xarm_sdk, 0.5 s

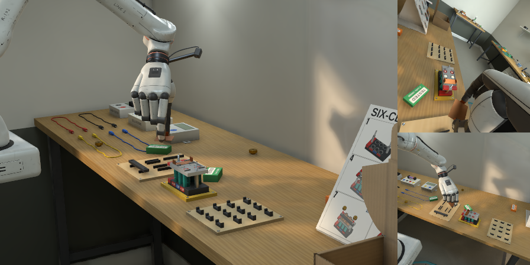R 529 -144 131, 1 0 -100, -63 -78 -1, 29, tips 21 32 177, 21 101 178, 9 64 89, -14 61 80, -31 60 72. Camera -331 -1728 567, 51 83 -24, 85 -53 -3
arm.set_servo_cartesian([529.3, -144.0, 130.7, -179.5, -0.3, -39.0])
arm.set_gripper_position(183)
arm.move_thumb(21.0, 31.9, 176.8)
arm.move_index(21.5, 101.3, 178.0)
arm.move_middle(9.0, 63.9, 89.2)
arm.move_ring(-14.1, 61.5, 79.6)
arm.move_little(-31.2, 59.6, 72.3)

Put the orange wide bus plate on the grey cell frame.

arm.set_servo_cartesian([523.4, -201.6, 134.6, -179.4, -0.3, -60.0])
arm.set_gripper_position(89)
arm.move_thumb(21.3, 39.2, 175.7)
arm.move_index(22.3, 93.7, 176.9)
arm.move_middle(9.0, 63.9, 89.1)
arm.move_ring(-14.3, 61.8, 79.3)
arm.move_little(-30.6, 59.6, 72.3)
